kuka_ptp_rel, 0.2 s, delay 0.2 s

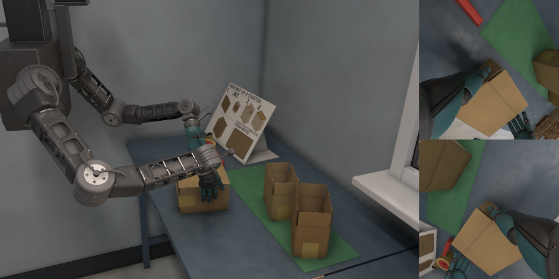R joints 37 44 -46 86 92 -67 107, 560 -146 958, 2 98 -19, 10 -19 -98, 30, tips 55 104 74, 27 144 96, 4 155 100, -17 145 97. L joints 28 12 -28 85 59 -80 116, 557 -17 955, 1 -98 -18, -10 -18 98, 31, tips 56 -104 74, 27 -144 96, 4 -156 99, -17 -147 96. Torso joints 429. Base. Camera 358 -1394 1652, 15 90 -41, 99 -16 1

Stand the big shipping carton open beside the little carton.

R: PTP_REL {A1 -4.76, A2 3.26, A3 3.11, A4 6.01, A5 0.55, A6 6.67, A7 -4.18}
R: GRIP(28.8)
R: SET_index({index_x 0.0, index_y 1.5, index_z -0.5})
R: SET_middle({middle_x 1.0, middle_y -0.5, middle_z 0.8})
L: PTP_REL {A1 -3.78, A2 1.89, A3 1.42, A4 6.06, A5 0.10, A6 4.41, A7 -4.53}
L: GRIP(28.5)
